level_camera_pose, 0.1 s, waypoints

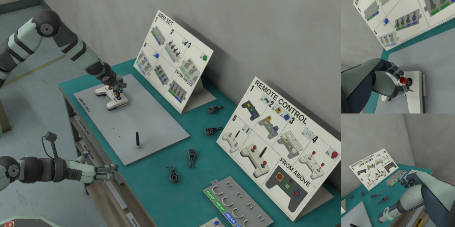R -197 836 748, 42 40 81, 85 13 -51, 81, tips 13 -10 103, 18 89 104, 3 90 105, -11 90 102. L -222 1035 1308, -1 100 0, -25 -1 -97, 23, tips 12 -21 105, 20 -57 105, 5 -58 105, -8 -34 55. Base. Camera 1099, 0 66 75, 100 0 0
R451709437542540581585513449081t500500500i500500500m500500500r500500500 L445759577499600500475499403023t500500500i500500500m500500500r500500500 B500500500

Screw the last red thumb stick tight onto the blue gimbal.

L445759577499600499541499409023t500501500r500499499
